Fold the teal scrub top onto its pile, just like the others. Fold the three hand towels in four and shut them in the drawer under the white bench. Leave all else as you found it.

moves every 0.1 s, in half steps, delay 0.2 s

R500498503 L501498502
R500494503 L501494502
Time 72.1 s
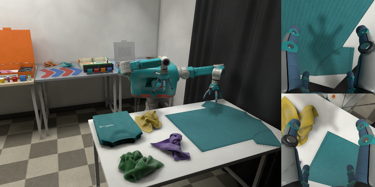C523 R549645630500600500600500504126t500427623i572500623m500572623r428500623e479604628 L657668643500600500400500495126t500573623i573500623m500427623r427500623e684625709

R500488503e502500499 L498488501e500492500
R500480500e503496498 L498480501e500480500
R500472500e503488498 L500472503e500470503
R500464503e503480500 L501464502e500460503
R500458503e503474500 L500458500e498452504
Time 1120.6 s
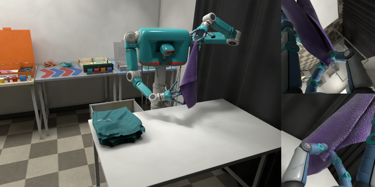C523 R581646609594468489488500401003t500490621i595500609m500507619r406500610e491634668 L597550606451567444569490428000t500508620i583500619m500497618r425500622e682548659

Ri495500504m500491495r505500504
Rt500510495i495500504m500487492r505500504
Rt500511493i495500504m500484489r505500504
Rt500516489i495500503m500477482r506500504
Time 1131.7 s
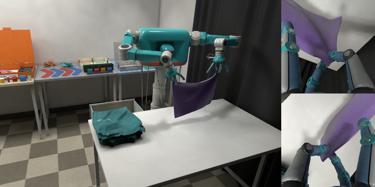C523 R565622592533593514536501407000t500493620i575500622m500505619r425500622e479571609 L653611625505600492484508598000t500508620i583500619m500498618r425500622e696559685

R508486507492500519500 L514532512508476507500
R508488507494500515500 L512526511508478507500
R506490506494500511500 L509518509506484506500
R502494505496500507500 L504512505504490502500
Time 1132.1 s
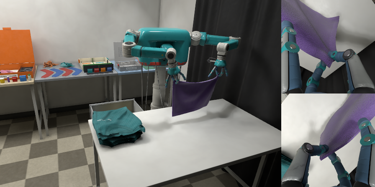C523 R566620593522597509536501407000t500493620i575500622m500505619r425500622e485566608 L655617627501600498468502595000t500508620i583500619m500498618r425500622e697561687

L503506504502494501500
R501496503 L501500503
hold
hold
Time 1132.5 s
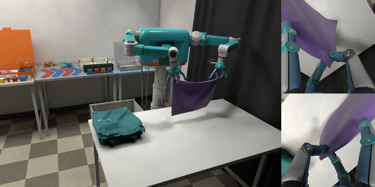C523 R567619593519598508536500407000t500493620i575500622m500505619r425500622e487565608 L656619628499600500463500593000t500508620i583500619m500498618r425500622e697562688

hold
hold
hold
hold
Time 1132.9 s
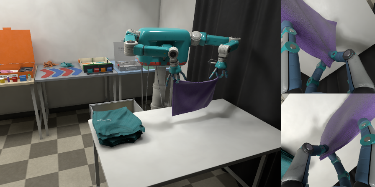C523 R567619593519598508536500407000t500493620i575500622m500505619r425500622e487565608 L656619628499600500464500593000t500508620i583500619m500498618r425500622e697562688

hold
hold
hold
hold
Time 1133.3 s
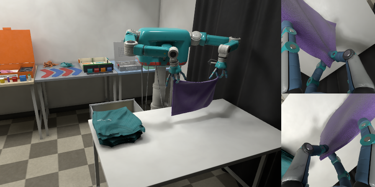C523 R567619593519598508536500407000t500493620i575500622m500505619r425500622e487565608 L656619628499600500464500593000t500508620i583500619m500498618r425500622e697562688

hold
hold
R497498505 L498498504500502500500
R496498511500502500500 L499498506
R494498519502504501500 L498498508500504500500
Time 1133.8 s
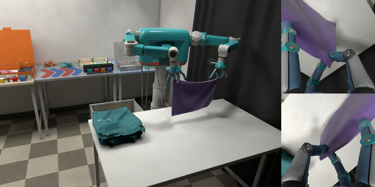C523 R567619593519598508536500407000t500493620i575500622m500505619r425500622e487565608 L656619628499600500464500593000t500508620i583500619m500498618r425500622e697562688

R493498526502504501500 L499496511502504501500
R491498529502504501500 L498498512502504501500
R489498533502506501500 L498500512502506501500
R488500534502508501500 L497500514502508501500
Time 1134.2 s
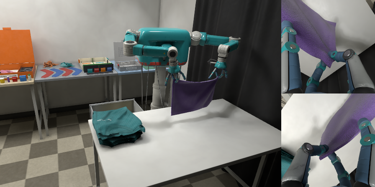C523 R566619597519598508534501406000t500493620i575500622m500505619r425500622e485565608 L656619629499600501466499594000t500508620i583500619m500498618r425500622e697562689

R490500535502506501500 L497500514504506500500
R491500534504506502500 L495500513504506500500
R491500534504506500500 L496500511502506501500
R491502534503506499500 L498502512502506501500
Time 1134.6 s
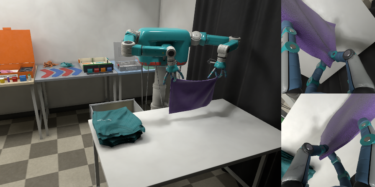C523 R563620604519598508529503404000t500493620i575500622m500505619r425500622e482566608 L655620632499600503471497596000t500508620i583500619m500498618r425500622e697561689

R491502534502506501500 L497502514502506501500
R491500534504506502500 L495502513502508501500
R491500534504506502500e493498501 L496500511502508501500
R493502535502506501500e493498501 L496502511503506499500
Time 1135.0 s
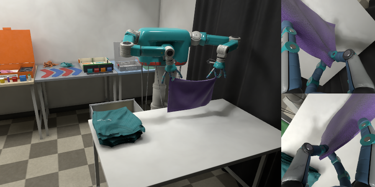C523 R562621611519598510524505403000t500493620i575500622m500505619r425500622e479567608 L654621634498600504476495597000t500508620i583500619m500498618r425500622e698561690

R493504535503506499500 L495502513503506499500
R493504535503506499500 L495504513502506501500
R491504534502506501500 L497504514502506501500
R493504535502506501500 L497506514503506499500
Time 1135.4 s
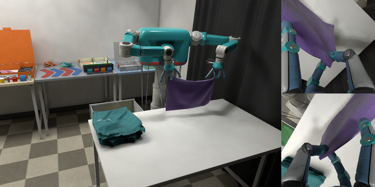C523 R560622618519598511520507402000t500493620i575500622m500505619r425500622e478568608 L653622637498600506481494598000t500508620i583500619m500498618r425500622e698561691

R493504533503506499500 L496506511503506499500
R492506532503506499500 L496506511504506502500
R491508534504506502500 L496506511504506502500
R493508535504506502500 L495506513502506501500
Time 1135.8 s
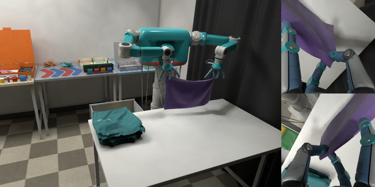C523 R558623626520597511515508401000t500493620i575500622m500505619r425500622e477569609 L652624639498600508486491599000t500508620i583500619m500498618r425500622e698562691

R493506533502506501500 L495506513502508501500
R493506533502506501500 L496508511
R492508532500506500500 L494508511501506498500
R492510532500506500500 L494508511501506498500
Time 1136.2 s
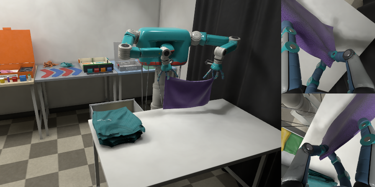C523 R557626633519597512510510401000t500493620i575500622m500505619r425500622e477572609 L651626642498599510491490599000t500508620i583500619m500498618r425500622e698563692

R492510532500506500500 L494510511500506500500
R492512532500506500500 L494512511499506502500
R491512529500506500500 L493512508500506500500
R493516517498504499500 L495516502498504499500
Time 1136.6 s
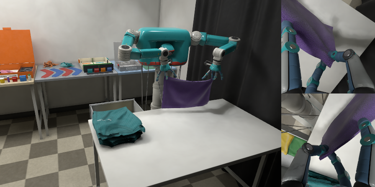C523 R555628638520597511506510401000t500493620i575500622m500505619r425500622e476575610 L650628643499599510494490599000t500509620i583500619m500498618r425500622e698564692

R496520503496504500500 L495520493496504500500
R500518488496502500500 L498520483493502501500
R501514478494502499500 L499518477493500501500
R500512470493502501500 L501514473494500499500
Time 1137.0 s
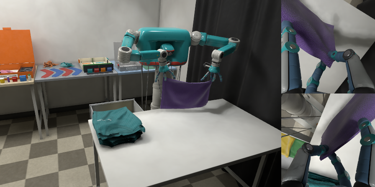C523 R554632641520598509503508400000t500493620i575500622m500505619r425500622e476577611 L649632643499600508498492600000t500509620i583500619m500498618r425500622e697567691

R498510470493500501500 L500510470494500499500
R500508470493500501500e496494498 L498508470493500501500
R500508470494502499500e496492498 L500508470491500500500
R501506469494500499500 L500508470
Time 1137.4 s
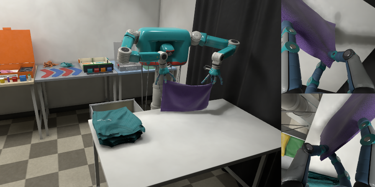C523 R554636633520598503502503400000t500493620i575500622m500505619r425500622e475577611 L649636635499600503498497600000t500508620i583500619m500498618r425500622e696571688

R500508470493500501500 L500508470494500499500
R500508470493500501500 L500508470493500501500
R502510471493502501500 L500508470493500501500
R500510470493502501500 L500508470494500499500
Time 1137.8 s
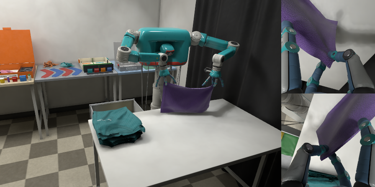C523 R554637627520598499502499400000t500493620i575500622m500505619r425500622e474576610 L649638629500600498498502600000t500508620i583500619m500498618r425500622e695574686

R499510472493500501500 L499508472494500499500
R500508475495500502500 L500508475493500501500
R501508478495500502500 L500506479493500501500
R501504485 L501504485
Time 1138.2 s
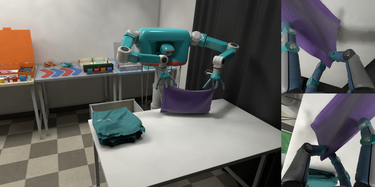C523 R554640620520598494501494400000t500493620i575500622m500505619r425500622e474577611 L650641622499600493498507600000t500508620i583500619m500498618r425500622e693576683

R500502491497500501500 L500502488
R500500496 L498498495498500499500
hold
hold
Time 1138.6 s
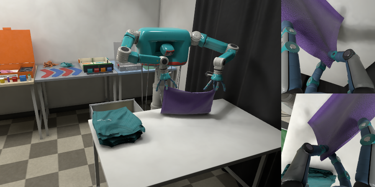C523 R555642617519598492501491400000t500493620i575500622m500505619r425500622e475577611 L650642619500600491498509600000t500508620i583500619m500498618r425500622e692578681

L501498503
hold
R499498502
hold
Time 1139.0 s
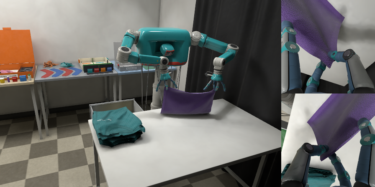C523 R555642617519598492501491400000t500493620i575500622m500505619r425500622e475577611 L650642619500600491498509600000t500508620i583500619m500498618r425500622e692577682

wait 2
L500498500
hold
R499500497 L499500497
R499504493497502501500 L499504493497500501500
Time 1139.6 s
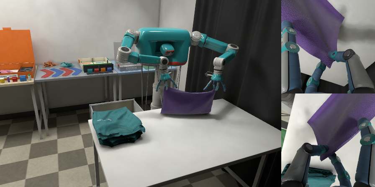C523 R555642617519598492501491400000t500493620i575500622m500505619r425500622e475577611 L650642619500600491498509600000t500508620i583500619m500498618r425500622e692578682

R500508488496502500500 L500508488496500500500
R500512484496500500500 L501512485496500500500
R500514479495500502500 L502514480494500499500
R500516479493500501500 L498516478493500501500
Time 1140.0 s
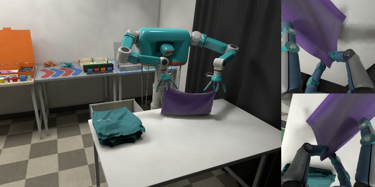C523 R555643615519598490501490401000t500493620i575500622m500505619r425500622e475578611 L650644617500599489498511599000t500508620i583500619m500498618r425500622e691579681

R501518478493500501500 L500518479493500501500
R500518479493502501500 L500518479494500499500
R500518479493502501500 L500518479494500499500
R500520479495500502500 L500518479494500499500
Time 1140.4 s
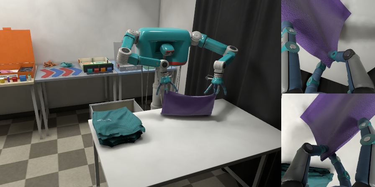C523 R555648610518597485501485401000t500493620i575500622m500505619r425500622e475579611 L650648612500599485498515599000t500508620i583500619m500498618r425500622e690582679

R502520480495500502500 L500520479493500501500
R501520482495500502500 L501522482
R500522484495500502500 L500522484496500500500
R500522484493500501500e506506501 L500522484494500499500
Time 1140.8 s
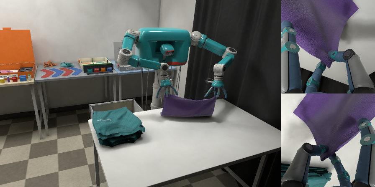C523 R555653605517597481500481402000t500493620i575500622m500505619r425500622e477582612 L650653606500598480498520598000t500508620i583500619m500498618r425500622e688586677

R500522484 L501522482494500499500
R501520482496502500500 L500522484496500500500
R500524484495502502500 L500522484496500500500
R499524486495500502500 L500522484494500499500
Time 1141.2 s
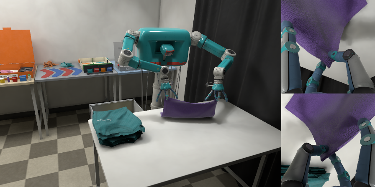C523 R555658601516596478500477403000t500493620i575500622m500505619r425500622e478584612 L650658603500597477498523597000t500508620i583500619m500498618r425500622e685589676

R500522484495500502500 L500522484493500501500
R501522485496500500500 L500522484
R501522485496500500500 L499522486496500500500
R499522486495502502500 L499522486494500499500
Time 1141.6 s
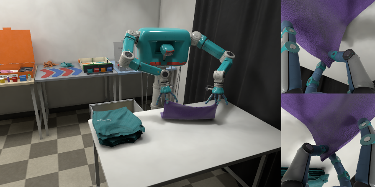C523 R555663597515595474500474404000t500493620i575500622m500505619r425500622e480587614 L650663599500596473498527596000t500508620i583500619m500498618r425500622e683593674

R500520487495502502500 L500520488494500499500
R501516489496500500500 L501516489496500500500
R499512493496500500500 L500512491
R497508496 L500508496497500501500
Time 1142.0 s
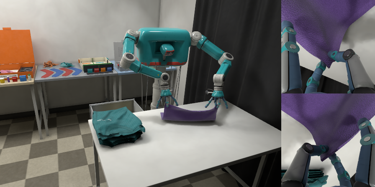C523 R555668594514595471499471404000t500493620i575500622m500505619r425500622e482589615 L650669596500595470498530595000t500508620i583500619m500498618r425500622e680596673

R500502500
hold
L499496502
hold
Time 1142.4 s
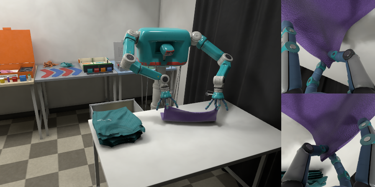C523 R555670593514594469499469405000t500493620i575500622m500505619r425500622e482590615 L650670594500595469498531595000t500508620i583500619m500498618r425500622e680597673

hold
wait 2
R499496502
Re500498496 Le505500496
Re498502492 L501496503e508504498
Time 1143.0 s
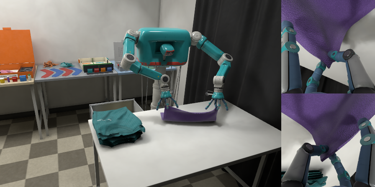C523 R555670593514594469499469405000t500493620i575500622m500505619r425500622e482590615 L650670594500595469498531595000t500508620i583500619m500498618r425500622e680597673

R499496502e495510493 Le510512499
Re493512492 L500494500e509516500
Re493514492 Le509518500
Re493516492 Le510520499
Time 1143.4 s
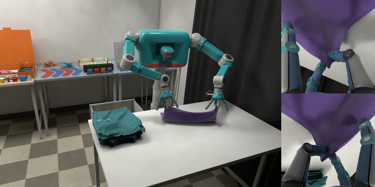C523 R555670593514594469499469405000t500493620i575500622m500505619r425500622e481592613 L650670594500595469498531595000t500508620i583500619m500498618r425500622e682599673

Re493518492 Le512520500
Re493518492 Le512522500
Re495518493 Le510522499
Re495518493 Le510522499
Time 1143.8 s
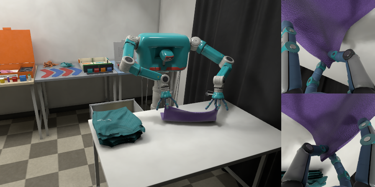C523 R555670593514594469499469405000t500493620i575500622m500505619r425500622e480595612 L650670594500595468498532595000t500508620i583500619m500498618r425500622e684603673

Re495518493 Le510522499
Re495518493 Le508522498
R499498502e497516494 Le507520499
Re497514496 L501498503e505518498
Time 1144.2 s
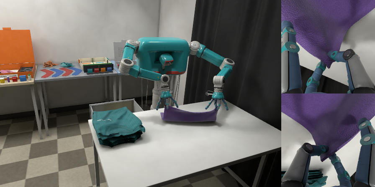C523 R555670593514594469499469405000t500493620i575500622m500505619r425500622e478599610 L650670594500595468498532595000t500508620i583500619m500498618r425500622e686608673

Re497512496 Le504514497
Re499510497 Le504512497
R500500500 L499498502
L499500502
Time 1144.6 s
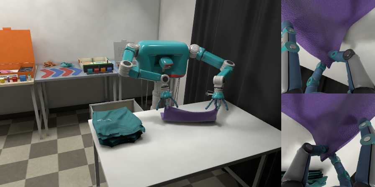C523 R555670593514594469499469405000t500493620i575500622m500505619r425500622e478602609 L650670594500595469498531595000t500508620i583500619m500498618r425500622e687611673

hold
hold
hold
hold
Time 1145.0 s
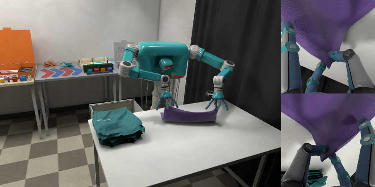C523 R555670592514594469499469405000t500493620i575500622m500505619r425500622e478602609 L650670594500595469498531595000t500508620i583500619m500498618r425500622e687611673

E496508
E488528
E480546
E479549
E486534
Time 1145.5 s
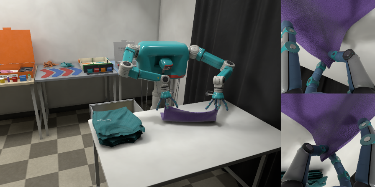C523 R555670592514594469499469405000t500493620i575500622m500505619r425500622e478602609 L650670594500595469498531595000t500508620i583500619m500498618r425500622e687611673

hold
hold
hold
hold
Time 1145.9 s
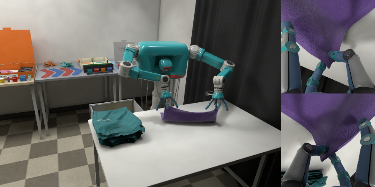C523 R555670592514594469499469405000t500493620i575500622m500505619r425500622e478602609 L650670594500595469498531595000t500508620i583500619m500498618r425500622e687611673

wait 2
R499500506 L500500504
R498504510 L500502509
R498508514499500502500 L500506515
R499510517497500501500 L499510517498500499500
R499514522497500501500 L498514521
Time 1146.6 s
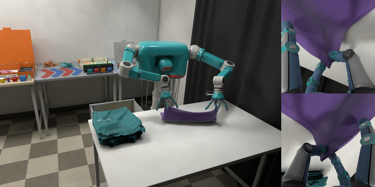C523 R555671594514594469499469405000t500493620i575500622m500505619r425500622e478603609 L650671595500595469498531595000t500508620i583500619m500498618r425500622e688611674

R499516523497500501500 L499516523498500499500
R498518525497500501500 L500516526
R498518525497500501500 L500514524498500499500
R498516525497500501500 L500514526498500499500
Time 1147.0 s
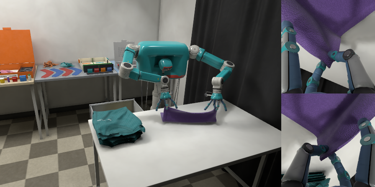C523 R555675598513594467500467406000t500493620i575500622m500505619r425500622e478606610 L650675600500595467498533595000t500508620i583500619m500498618r425500622e689613678

R498514525497500501500 L500514526
R500514526497500501500 L499514528497500501500
R499514528 L500514526496500500500
R499512528497500501500 L499514528
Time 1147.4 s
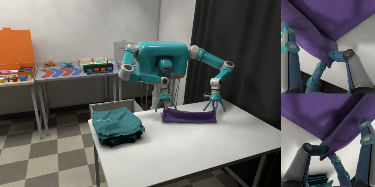C523 R554679604513593466500465406000t500493620i575500622m500505619r425500622e479610611 L650679606501594466498534594000t500508620i583500619m500498618r425500622e690614682

R499512528 L499512528498500499500
R498512525497500501500 L497512527
R497514527497502503500e513510501 L499512528498500499500
R499514528e513512501 L499512528497500501500
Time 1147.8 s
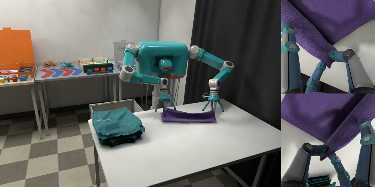C523 R554682608512593465500464407000t500493620i575500622m500505619r425500622e480613612 L650682610501594465498535593000t500508620i583500619m500498618r425500622e691615686

R500512526497500501500 L499514528497500501500
R500512526497500501500 L498512525496500500500
R499514528497500501500 L499514528
R498516525497500501500 L499516528498500499500
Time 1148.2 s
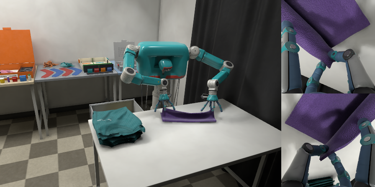C523 R554685614511592463500462407000t500493620i575500622m500505619r425500622e483616613 L649685616501593463498537593000t500508620i583500619m500498618r425500622e693616691

R498516525497500501500 L500514526498500499500
R499514523497500501500 L499512523497500501500
R498510519497500501500 L500512520497500501500
R498508514 L500510515498500499500
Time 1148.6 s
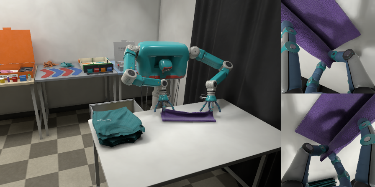C523 R553689619510592461500461408000t500493620i575500622m500505619r425500622e484620615 L649689621501592461498539592000t500508620i583500619m500498618r425500622e693617695

R500506511 L500506511498500499500
hold
hold
hold
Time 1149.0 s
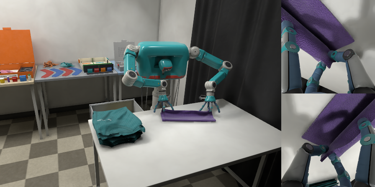C523 R553691622510591460500460408000t500493620i575500622m500505619r425500622e485622615 L649691624501592460498540592000t500508620i583500619m500498618r425500622e693618697

hold
R499502506499500502500 L499502506
R499508513 L500508511
R500512515501502503500 L499512513502500501500
R498510514 L500512511
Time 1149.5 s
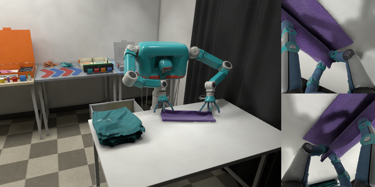C523 R553692623509591460501460408000t500493620i575500622m500505619r425500622e486623616 L649692625501592460498540592000t500508620i583500619m500498618r425500622e693619698

R499510513502500501500e507504503 L500512511503500499500
R501510513 L500510511
R500506509 L501506507
hold
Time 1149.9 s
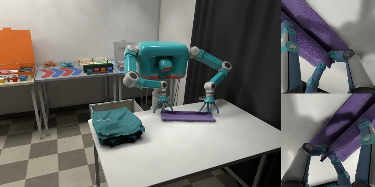C523 R553696626508592461501461408000t500493620i575500622m500505619r425500622e487624617 L649695627501592462498538592000t500508620i583500619m500498618r425500622e693620699

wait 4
Rt500512492i504500498m500482487r496500498 Lt500486491i504500497m500516488r496500498
Rt500501499i513500493m500497497r488500494 Lt500497498i507500495m500501498r489500494
Rt500491503i519500488m500510504r484500491 Lt500507502i512500491m500487504r482500489
Rt500489503i515500490m500514504r487500492 Lt500509502m500484505r486500491
